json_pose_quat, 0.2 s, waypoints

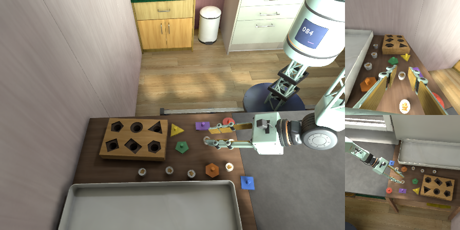R 901 107 70, 49 -68 -54, -81 -58 0, 44. Base. Camera 1230 319 775, -31 -47 -83, -80 60 -4
{"arm": {"position": [0.901, 0.107, 0.070], "rotation": [0.218, 0.782, -0.401, 0.425], "gripper": 0.044}, "base": [0.000, 0.000, 0.000]}

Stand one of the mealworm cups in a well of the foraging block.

{"arm": {"position": [0.904, 0.101, 0.058]}}
